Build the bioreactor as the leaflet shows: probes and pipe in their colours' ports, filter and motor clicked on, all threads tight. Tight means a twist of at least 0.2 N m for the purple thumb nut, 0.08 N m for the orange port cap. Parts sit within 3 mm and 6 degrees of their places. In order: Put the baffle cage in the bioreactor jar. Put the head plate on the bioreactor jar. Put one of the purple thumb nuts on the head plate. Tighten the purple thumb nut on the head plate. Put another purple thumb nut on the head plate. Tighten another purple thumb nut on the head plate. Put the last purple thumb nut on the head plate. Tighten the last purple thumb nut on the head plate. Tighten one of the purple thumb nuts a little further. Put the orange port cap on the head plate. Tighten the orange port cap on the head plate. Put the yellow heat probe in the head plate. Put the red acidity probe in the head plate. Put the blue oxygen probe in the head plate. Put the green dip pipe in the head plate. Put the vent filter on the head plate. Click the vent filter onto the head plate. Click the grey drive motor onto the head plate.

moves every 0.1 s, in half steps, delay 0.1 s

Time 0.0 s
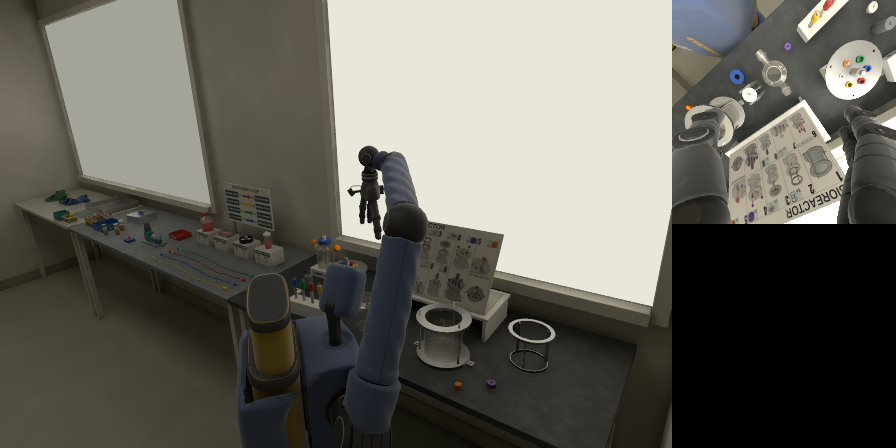C519 R525635636500600500482500598152t500408677i515590678m485590678e540595524

R498498500
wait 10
R498492500e500494500
R498484500e500486500
R496478497e502478500
R496472497e502474500
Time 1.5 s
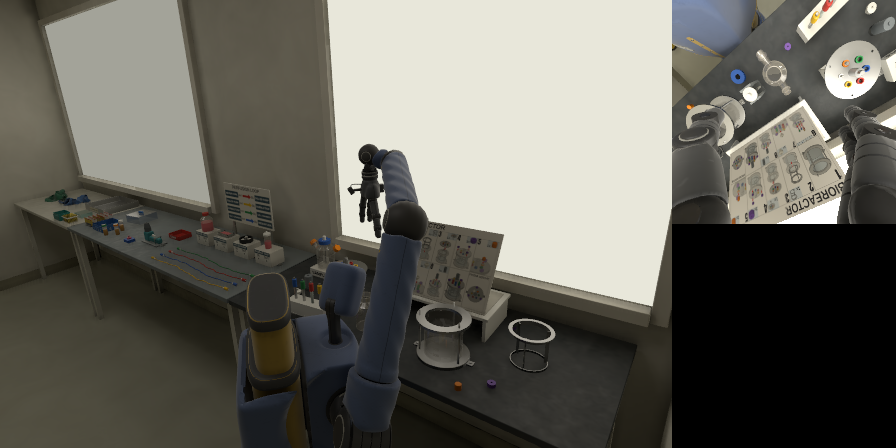C519 R525632636500600500482500598152t500408677i515590678m485590678e540592524

R498466500e502468500
R498460500e502462500
R498454500e504458501
R498448500e506458501
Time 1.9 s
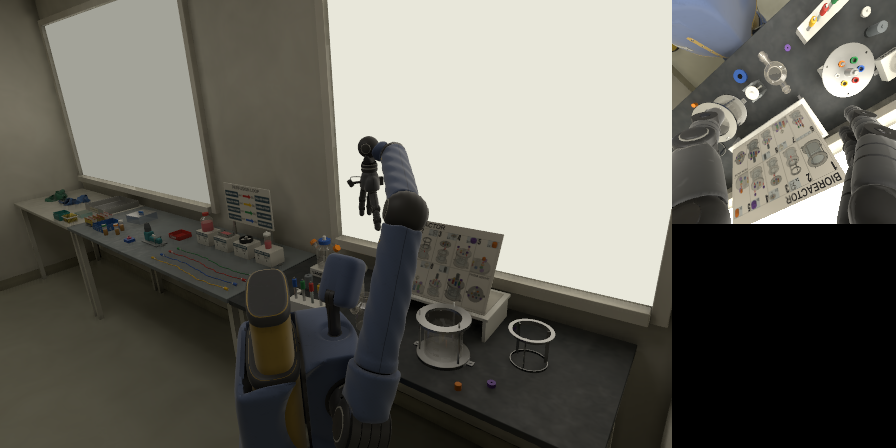C519 R525625636500600500482500598152t500408677i515590678m485590678e540587524

R498446500e508460501
R498452500e506460501
R498452500e502458500
R496456499e500458500
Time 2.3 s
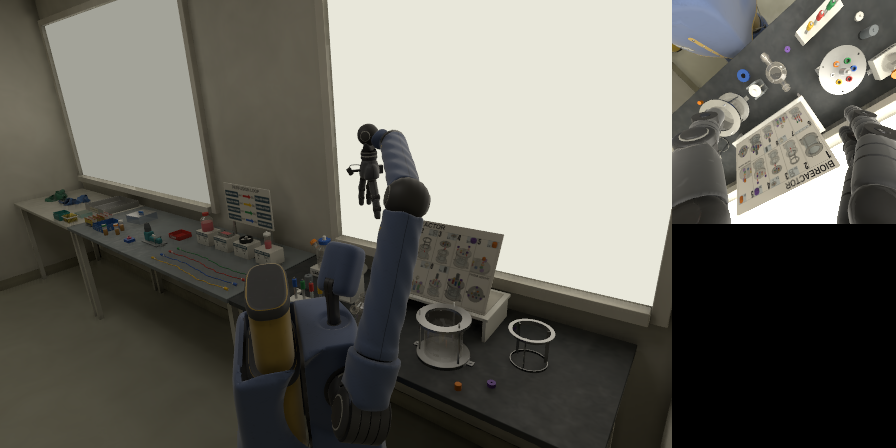C519 R525614636500600500482500598152t500408677i515590678m485590678e541578524

R496456497e502458500
R498458498e502458500
R498456500e502458500
R498458500e502460502
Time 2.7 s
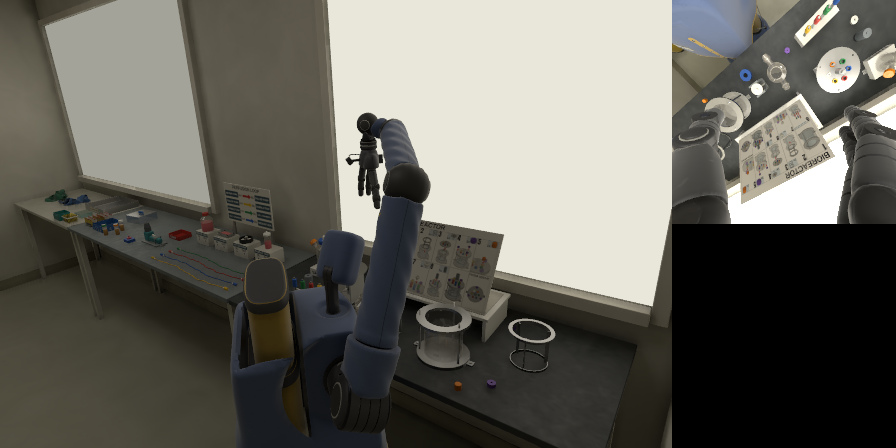C519 R525605636500600500482500598152t500408677i515590678m485590678e541568524

R498456500e502460500
R498456500e502458500
R496456499e502458500
R496456499e502458500
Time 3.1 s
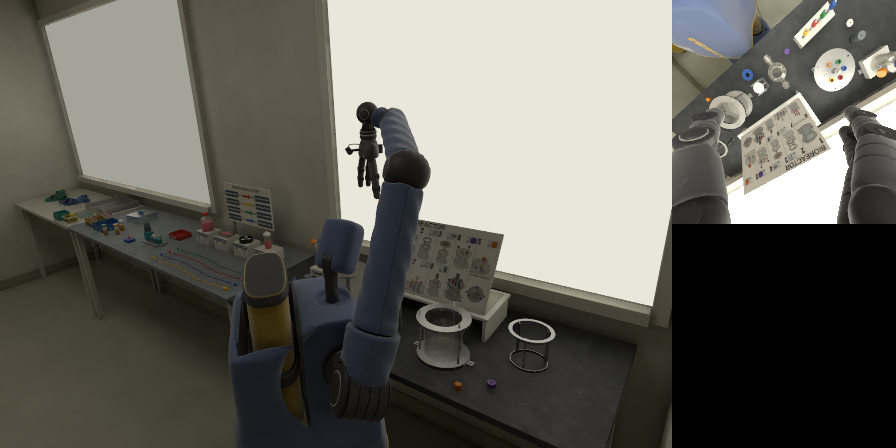C519 R525595636500600500482500598152t500408677i515590678m485590678e541557524

R496458499e502458500
R498456498e502458500
R498456498e502458500
R498458500e502458500
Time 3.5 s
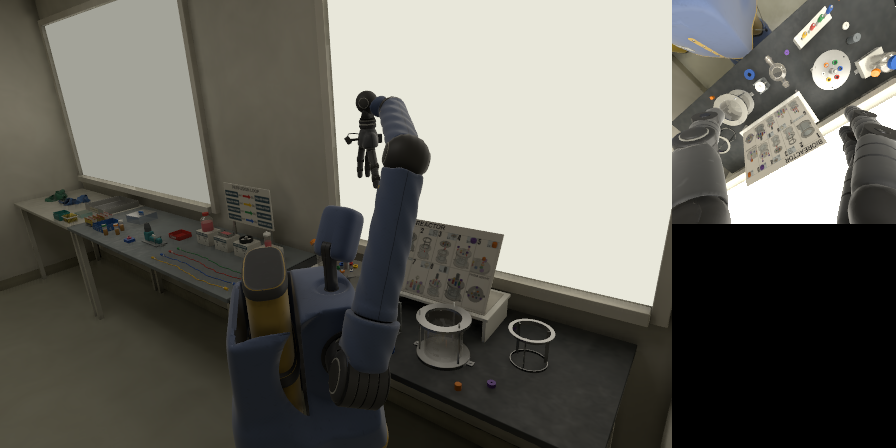C519 R525587636500600500482500598152t500408677i515590678m485590678e541550524

R496456499e502458502
R496456499e502458500
R498458500e502460500
R498456500e504462501
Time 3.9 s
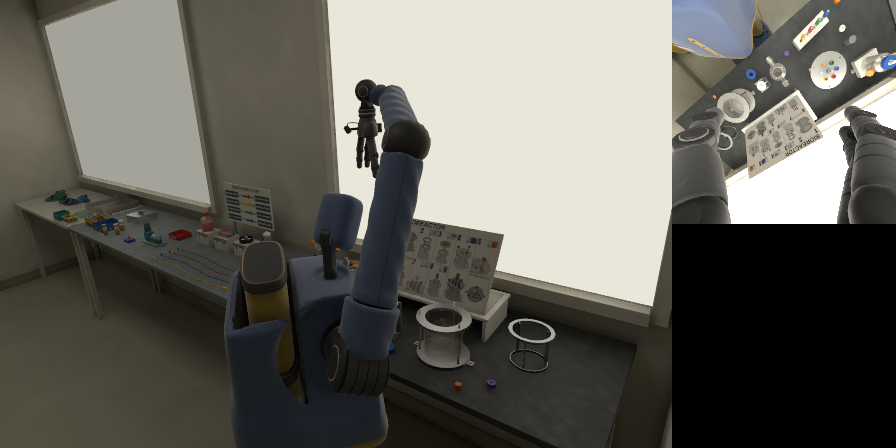C519 R525578636500600500482500598152t500408677i515590678m485590678e540541524

R498456500e504460501
R498458498e500458500
R496458497e502458500
R496454499e504460501
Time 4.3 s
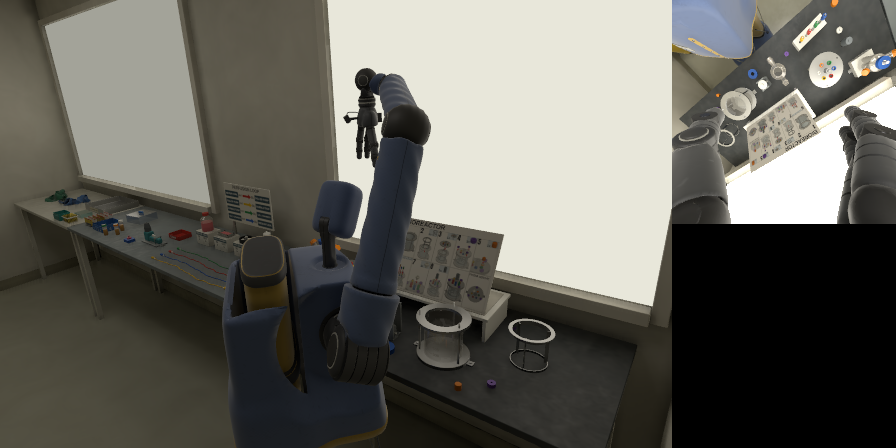C519 R525569636500600500482500598152t500408677i515590678m485590678e540532524

R498456500e502460500
R498460500e502460500
R496458499e502460500
R496458499e502460500
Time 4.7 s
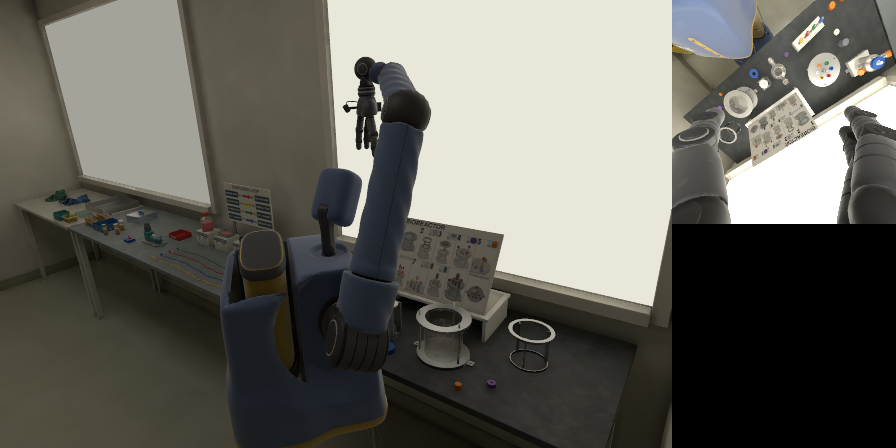C519 R525560636500600500482500598152t500408677i515590678m485590678e541523524

R496460499e502460500
R498458498e502460500
R498456498e502460500
R496456499e504462501
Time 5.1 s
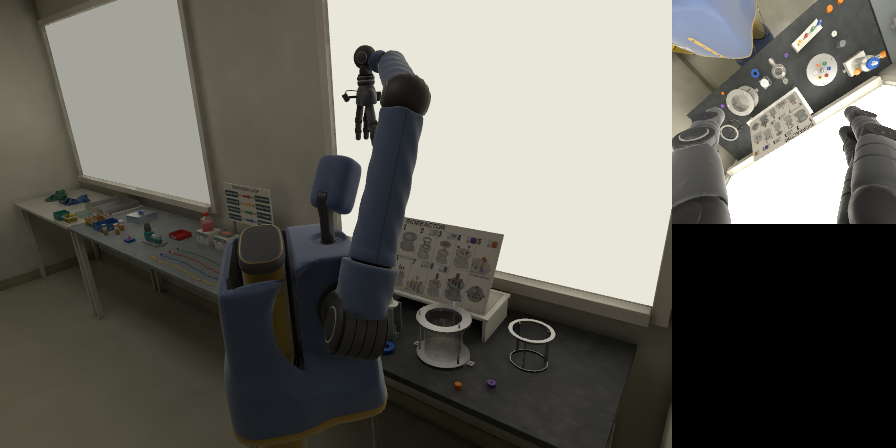C519 R525551636500600500482500598152t500408677i515590678m485590678e540514524

R496458499e504462503
R498458500e502460500
R498458500e502458500
R496462499e500458500
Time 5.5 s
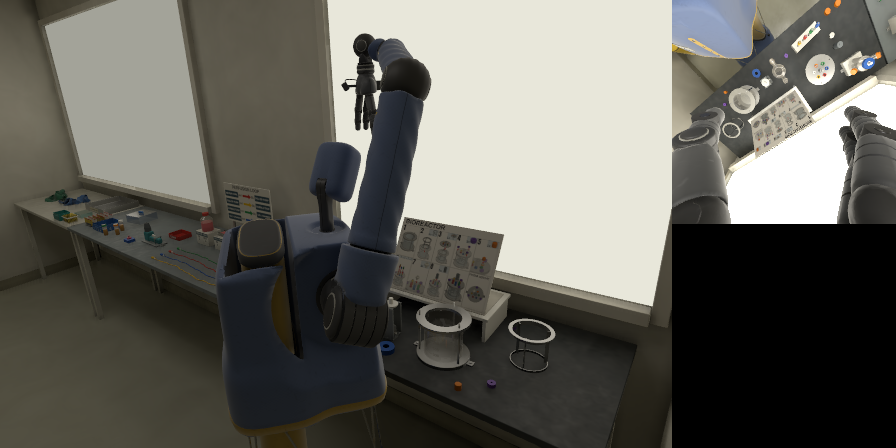C519 R525542636500600500482500598152t500408677i515590678m485590678e541505524

R496468497e496458501
R496474497e496464499
R496480499e500478500
R496486499e504490503
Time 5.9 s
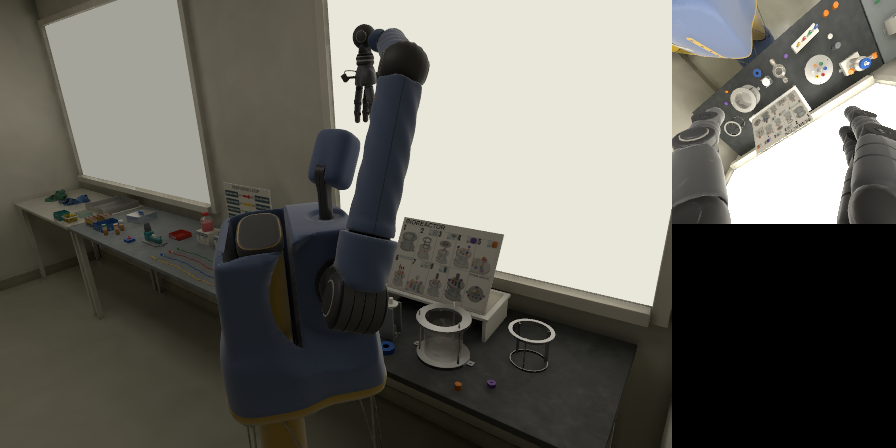C519 R525536636500600500482500598152t500408677i515590678m485590678e539496524

hold
hold
hold
hold
hold
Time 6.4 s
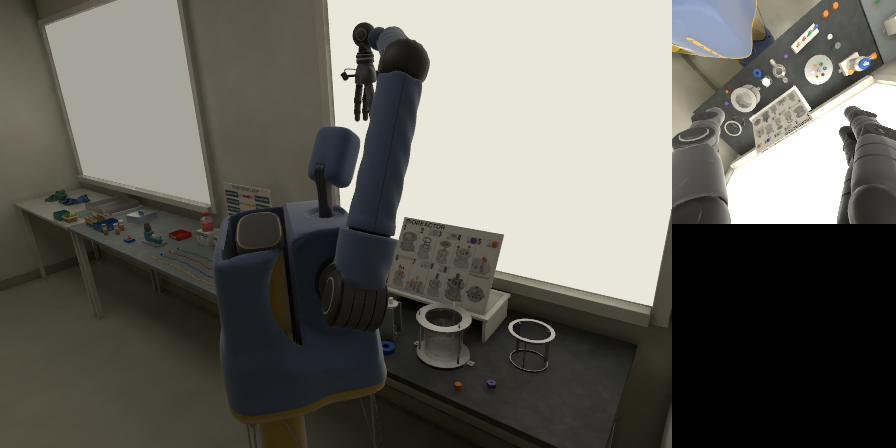C519 R525535636500600500482500598152t500408677i515590678m485590678e540495524

R498490500e502494500
R498478500e502482500
R496466497e502468500
R496456497e504462501
R496446499e508460501
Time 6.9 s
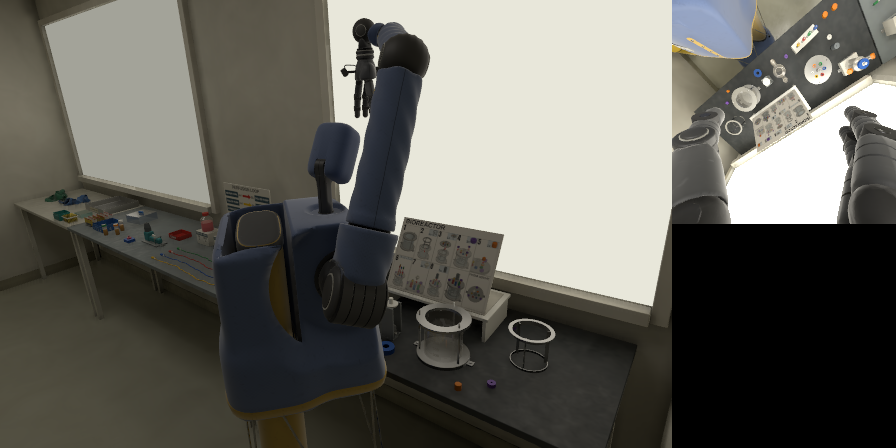C519 R525531636500600500482500598152t500408677i515590678m485590678e540491524

R498448500e508460501
R498452500e506460501
R498454500e504460501
R496456499e502460500
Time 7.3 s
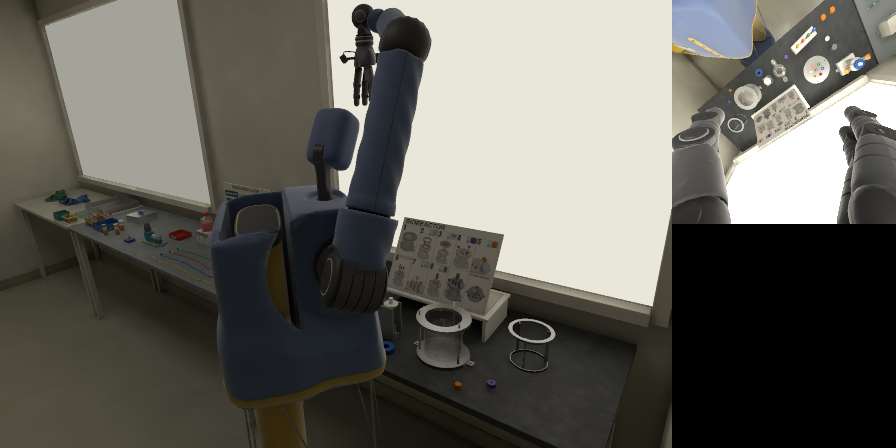C519 R525520636500600500482500598152t500408677i515590678m485590678e541482524

R496460497e502460500
R496460497e502460500
R498458500e502460500
R498456500e504460501
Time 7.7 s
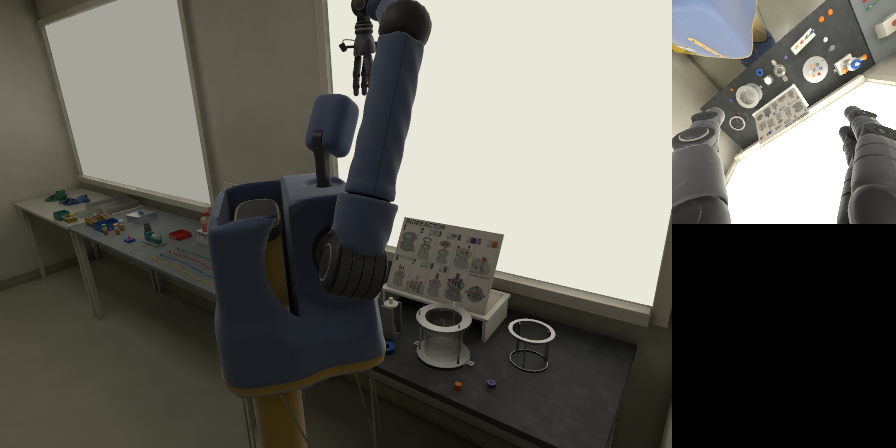C519 R525512636500600500482500598152t500408677i515590678m485590678e540473524

R496456499e504460501
R496458499e502460500
R496458499e502460500
R496462499e500460500
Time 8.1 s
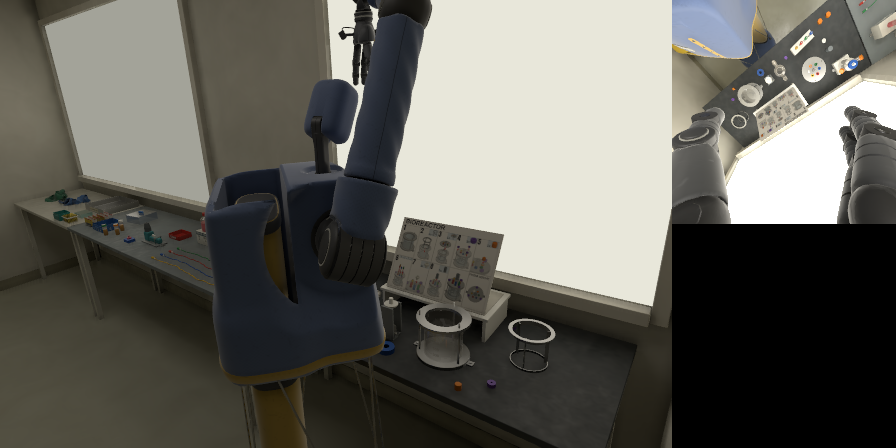C519 R525501636500600500482500598152t500408677i515590678m485590678e540462524

R496472497e496458501
R496486497e498474502
hold
hold
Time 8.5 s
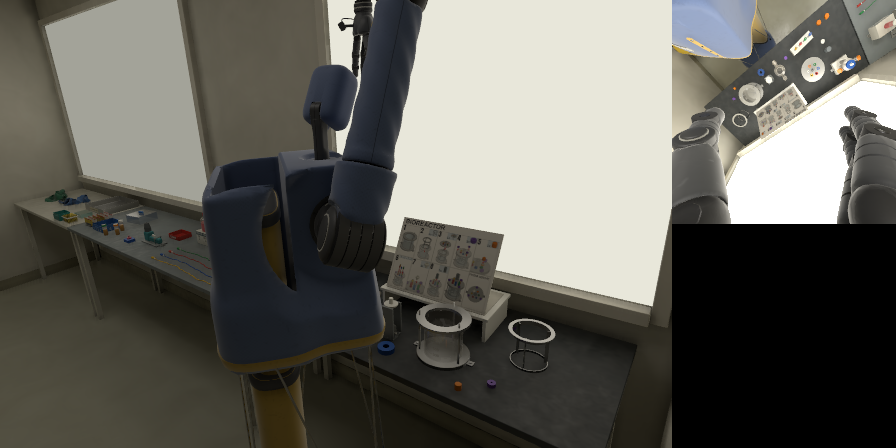C519 R525497636500600500482500598152t500408677i515590678m485590678e539456524

hold
hold
hold
Re487496494
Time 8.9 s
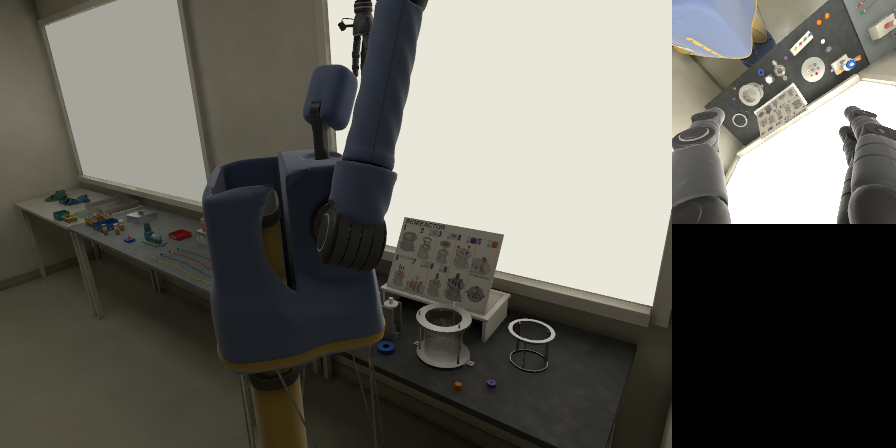C519 R525497636500600500482500598152t500408677i515590678m485590678e540457524

Re466486487
Re456482481
Re454482481
Re458484482
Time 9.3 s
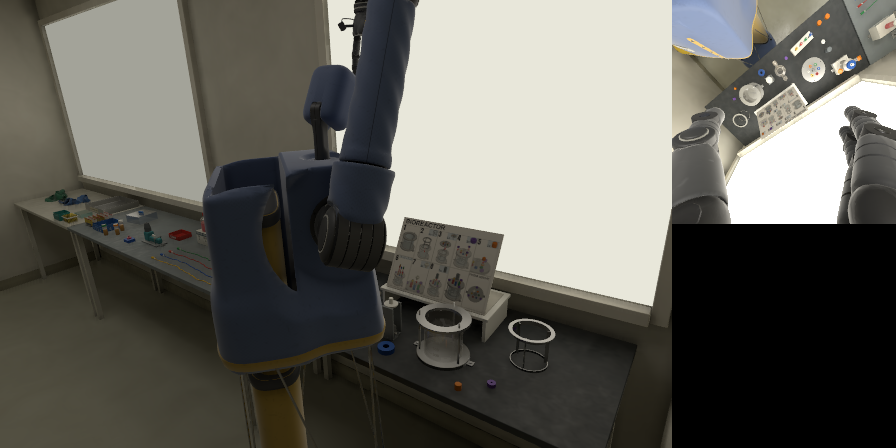C519 R525497636500600499482501598152t500408677i515590678m485590678e534454521

Re460484482
Re464488482
hold
hold
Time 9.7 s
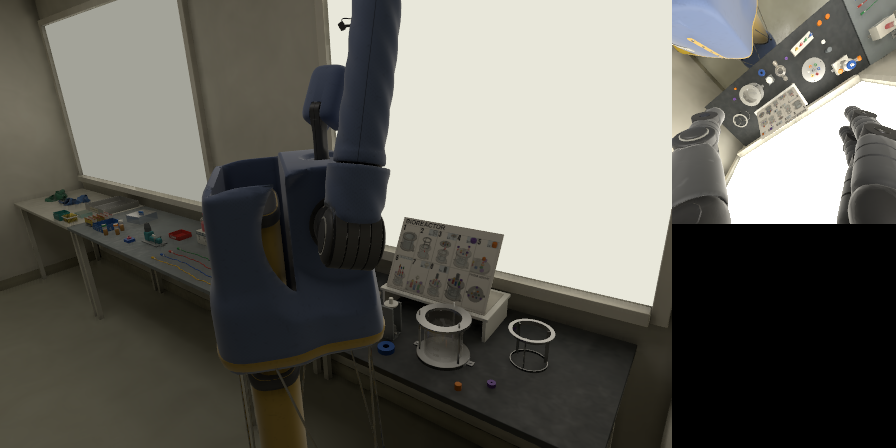C519 R525497636499600499482501598152t500408677i515590678m485590678e526451517

hold
hold
B495503506
B486508516
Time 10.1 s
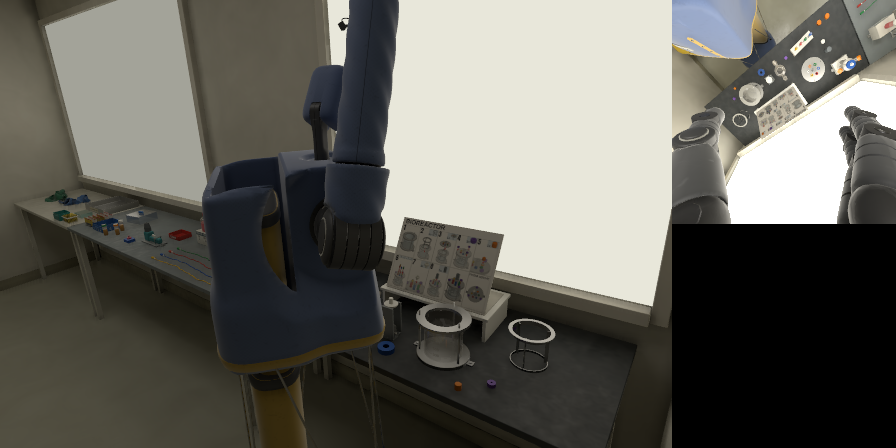C519 R525497636500600500482500598152t500408677i515590678m485590678e525451517

B476513527
B467517537
B459521546
B451525555
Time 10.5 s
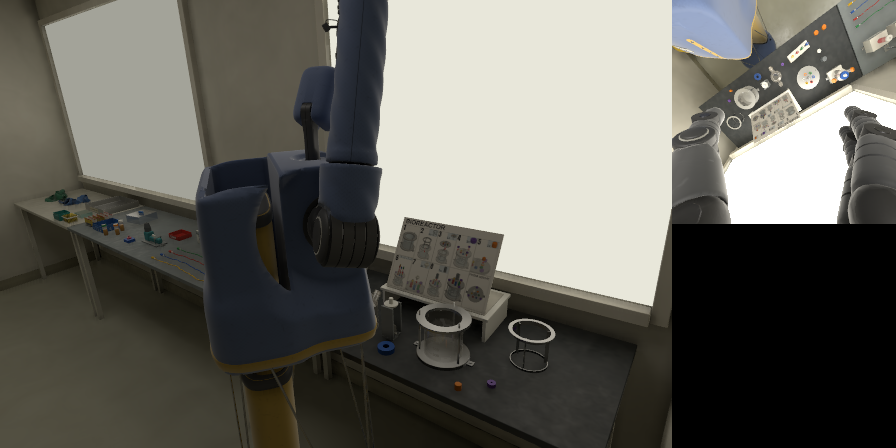C519 R507497642499600500475500597152t500408677i515590678m485590678e514451524

B446527560
B442528565
B440529567
B441529566
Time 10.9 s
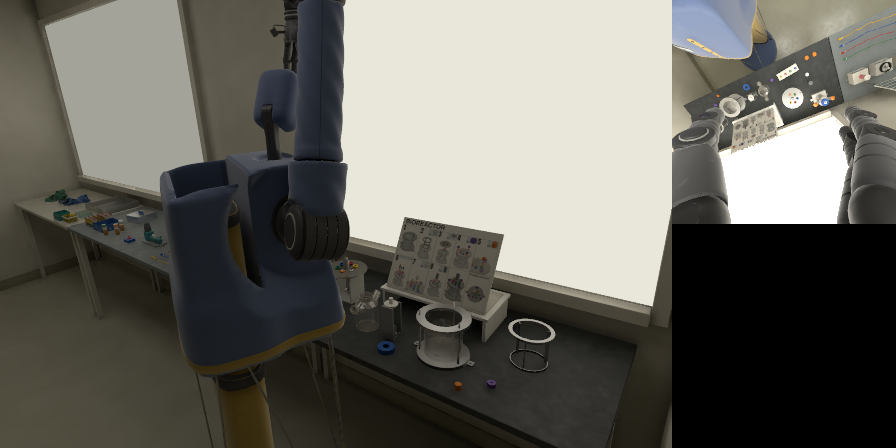C519 R460497653500600500458500591152t500408677i515590678m485590678e490451537

B442529564
B446527559
B452524553
B459521546
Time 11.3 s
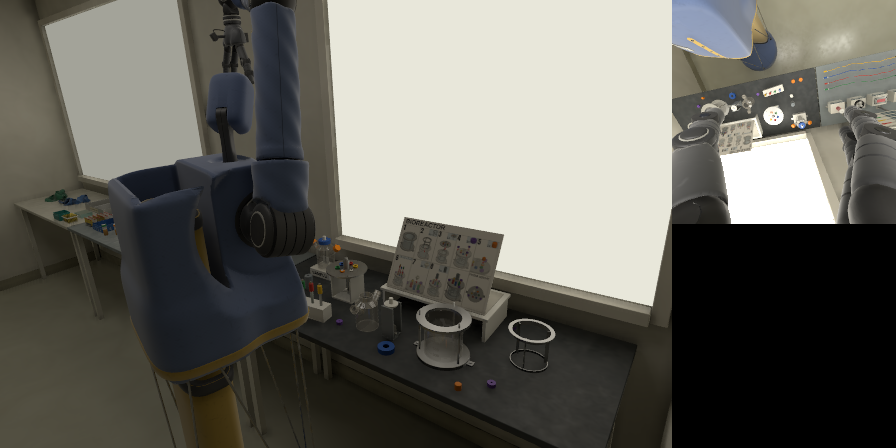C519 R409497655500600499442501581152t500408677i515590678m485590678e461451547

B466518538
B476513527
B486507515
hold
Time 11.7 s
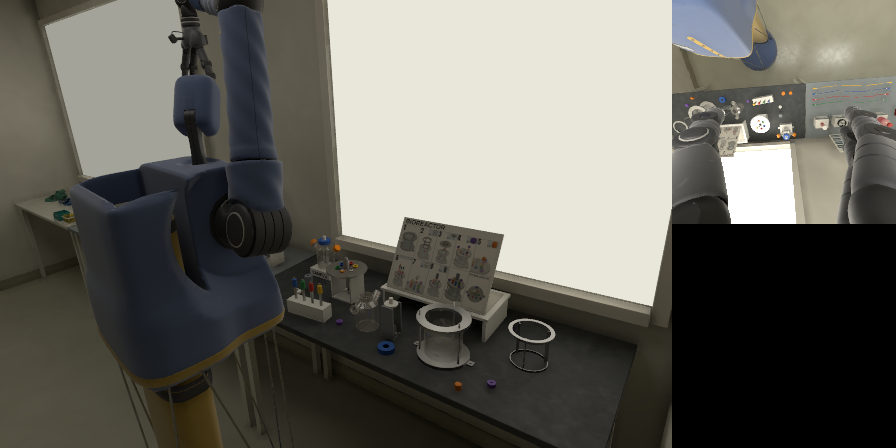C519 R377497650501600500432501573152t500408677i515590678m485590678e442451549

hold
hold
hold
hold
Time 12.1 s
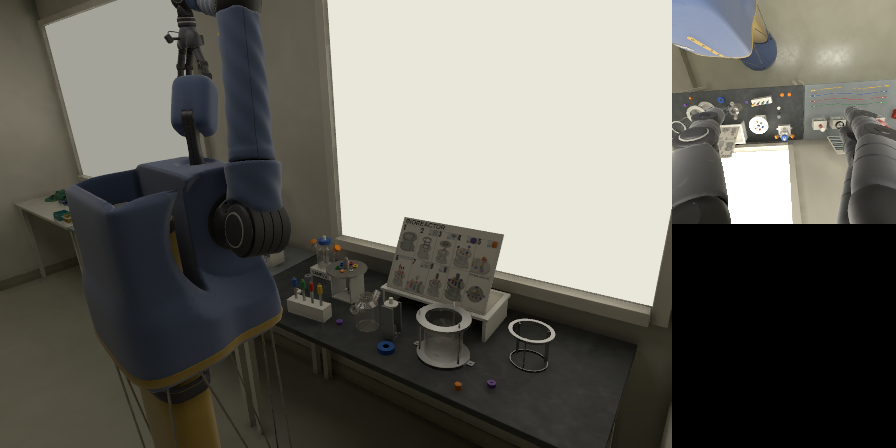C519 R378497650500600500432500573152t500408677i515590678m485590678e442451550

hold
hold
hold
hold
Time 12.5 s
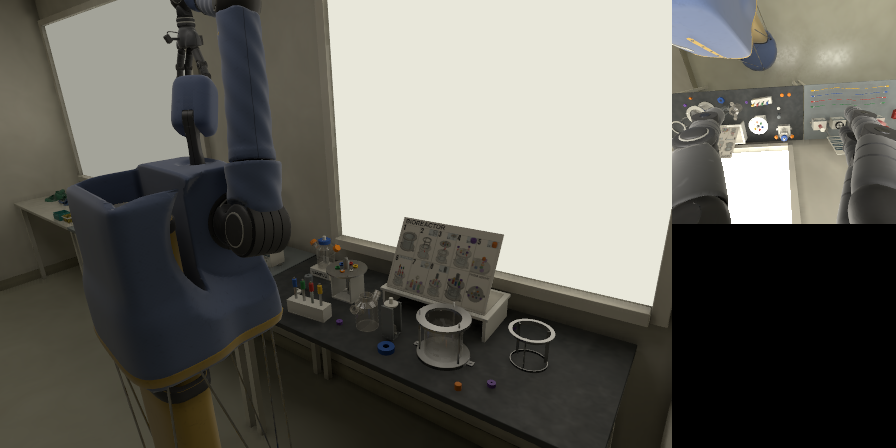C519 R377497650500600500432500573152t500408677i515590678m485590678e441451549

hold
hold
R497498495500502500500
R501498496500506502500
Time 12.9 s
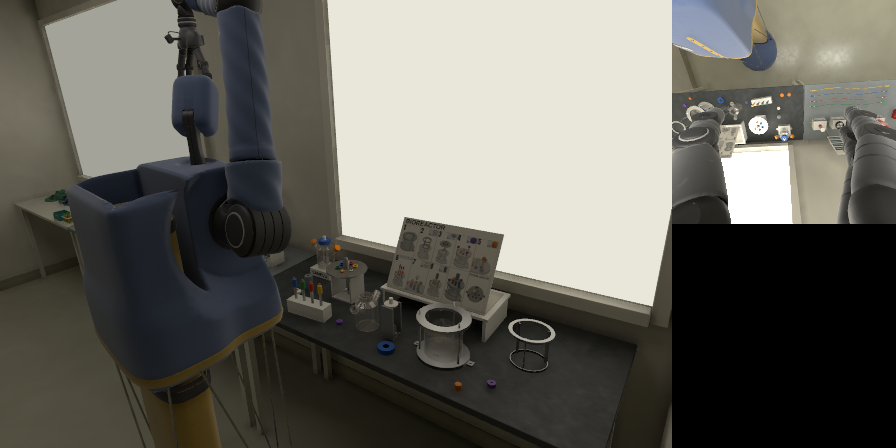C519 R378497650500600500432500573152t500408677i515590678m485590678e442451550

R505500497497510506500
R512502498497514508500e525498496
R518502499497518510500e528496488
R521502497494522511500e535494485
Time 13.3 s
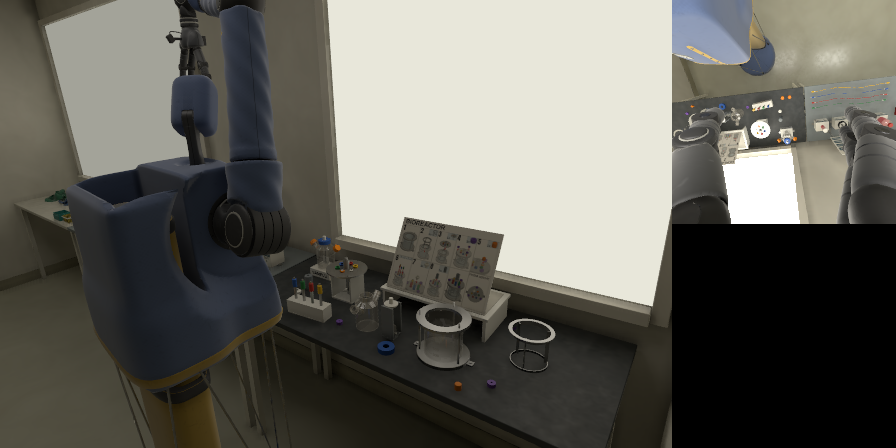C519 R379497650496600498437499578152t500408677i515590678m485590678e445451549

R525504498494526513500
R530506501494530515500
R536508505493534517500
R543512509493538517500e558498474
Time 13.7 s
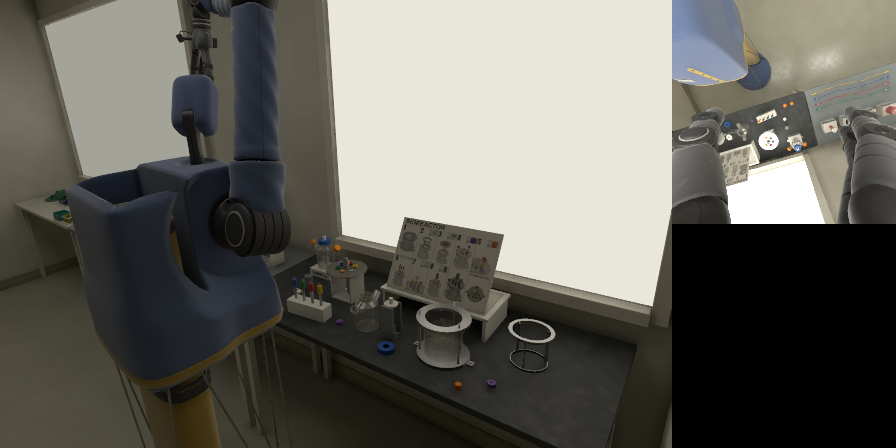C519 R385499651484599495457498590152t500408677i515590678m485590678e457450546

R549516511493542517500e561496469
R555518510491546517500e567500470
R563524514491548519500
R572532517491552519500
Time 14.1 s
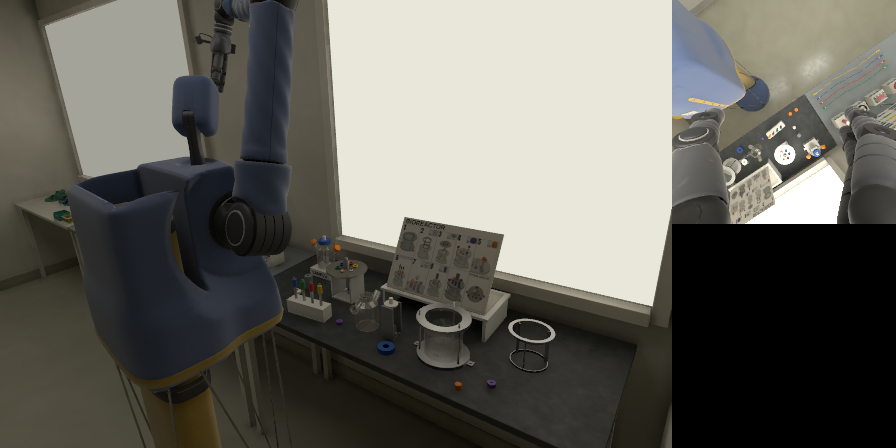C519 R395502653472596495483500599152t500408677i515590678m485590678e467450541

R582538519492554515500e574506465
R590546518490556515500e581510462
R599554515490558513500e583514462
R607564512490558511500e581518462
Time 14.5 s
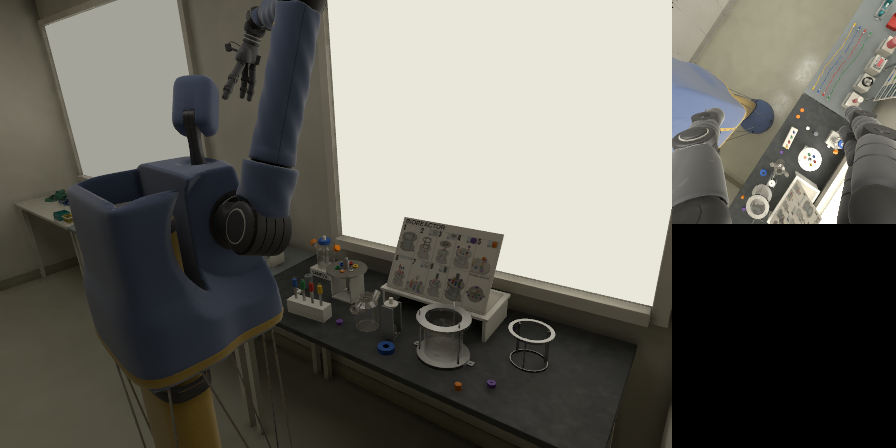C519 R413510658458591502523509597152t500408677i515590678m485590678e485452535

R614572507489558506500e579520461
R619580500487558504500e577524461
R623590490486558502500e577526459
R626598481486558500500e575528459
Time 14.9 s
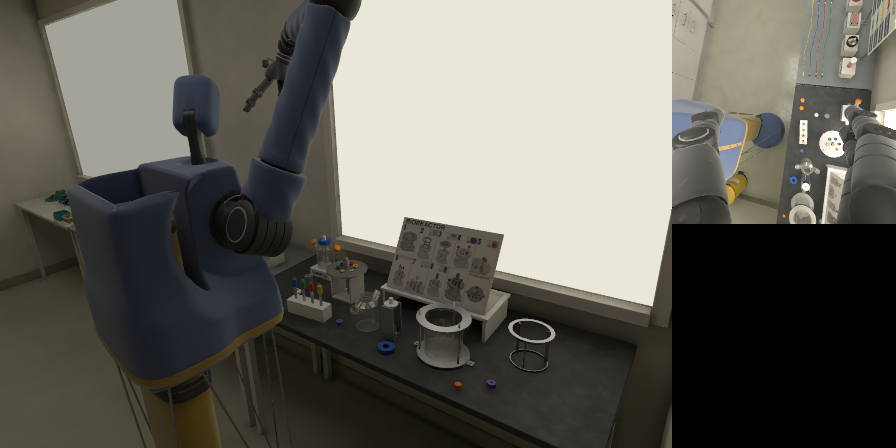C519 R442529660455588514565521573152t500408677i515590678m485590678e508458525

R626600471486556496500e569530458
R626604458485552494500e565532459
R624608446483550491500e563534461
R619608435481548489500e560536463
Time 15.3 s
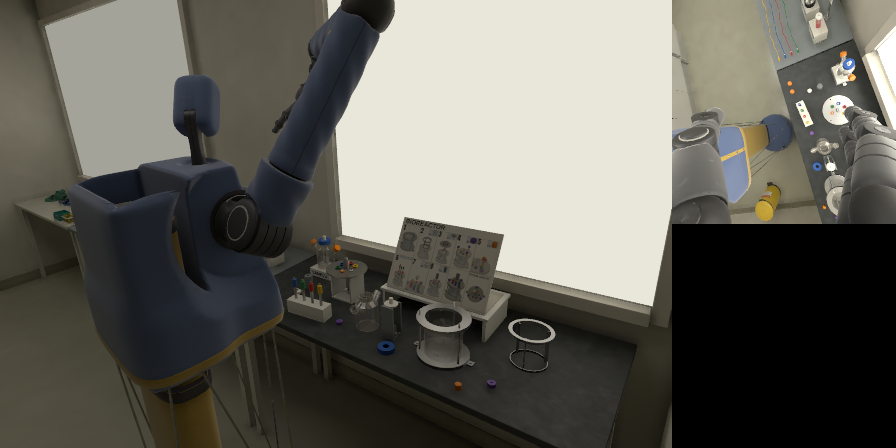C519 R471551653463591521588527539152t500408677i515590678m485590678e524466515

R610604428482544487500e554536464
R603602421480540485500e550536465
R595594417480538485500e545534468
R586588414482534485500e543534470
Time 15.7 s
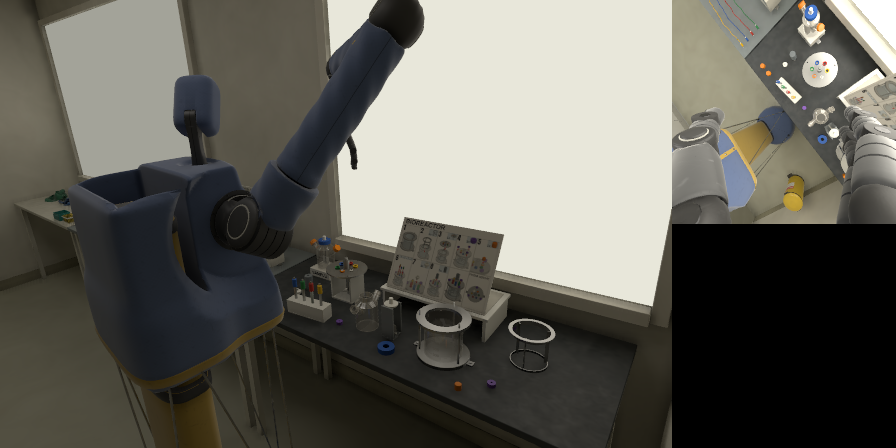C519 R493572639475595519597524509152t500408677i515590678m485590678e534473509

R576578414482530485500e539530471
R567570415482526485500e532530477
R559562420482522485500e530528478
R550552427484518485500e525526482
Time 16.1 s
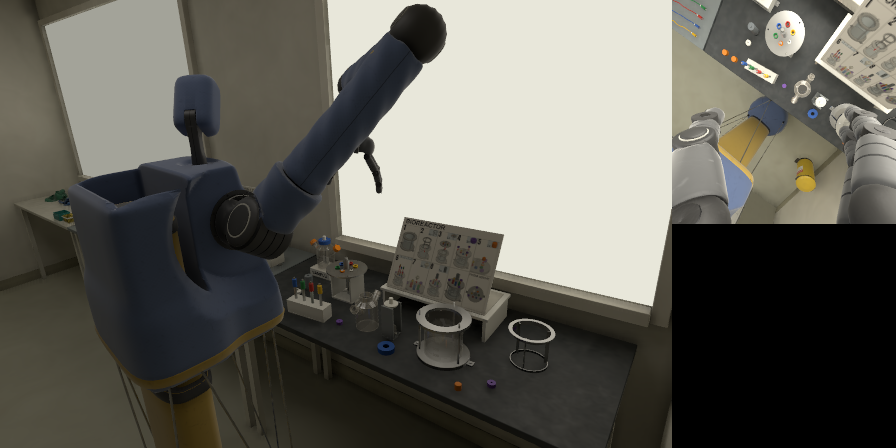C519 R512590620487598512597515483152t500408677i515590678m485590678e544481501

R540544433486516488500e523522483
R531536442487512490500e518518487
R523526453491510491500e514514490
R517518466493506493500e511512494
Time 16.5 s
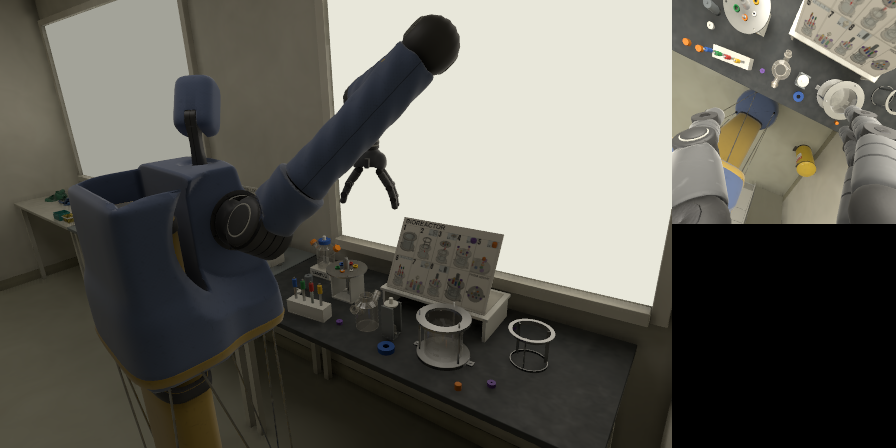C519 R523602604497600503595504469152t500408677i515590678m485590678e550487496

R510510477495504495500e509510497
R504504488e504506499
R499500496498500498500e502504500
hold
